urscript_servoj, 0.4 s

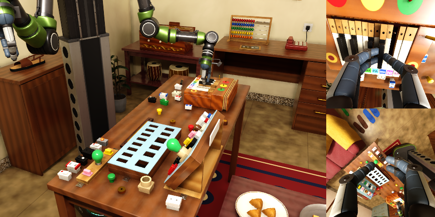R joints 47 21 124 24 -109 159, 423 -520 1270, -1 0 -100, -99 17 1, 24, tips 0 -21 145, 12 20 147, -12 20 147. L joints 44 4 82 35 -99 72, 396 447 914, -2 4 -100, 41 -91 -5, 6, tips 0 12 145, 12 -11 147, -12 -11 147. Torso joints 832. Base. Camera 1355 -752 1511, -66 60 -45, 67 74 0
servoj([0.8119, 0.3603, 2.1678, 0.4161, -1.9104, 2.7686]) # right
rq_move(207) # right
set_thumb([0.000, -0.021, 0.145]) # right
set_index([0.012, 0.020, 0.147]) # right
set_middle([-0.012, 0.020, 0.147]) # right
servoj([0.7698, 0.0760, 1.4227, 0.6148, -1.7232, 1.2516]) # left
rq_move(242) # left
set_thumb([0.000, 0.012, 0.145]) # left
set_index([0.012, -0.011, 0.147]) # left
set_middle([-0.012, -0.011, 0.147]) # left
set_torso([0.832])
set_base([0.000, 0.000, 0.0000])

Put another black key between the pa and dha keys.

rq_move(206) # right
servoj([0.7708, 0.0822, 1.3888, 0.6123, -1.6999, 1.2346]) # left
rq_move(255) # left
set_thumb([0.000, 0.002, 0.141]) # left
set_index([0.012, -0.001, 0.143]) # left
set_middle([-0.012, -0.003, 0.143]) # left
set_base([0.000, 0.000, -0.0002])
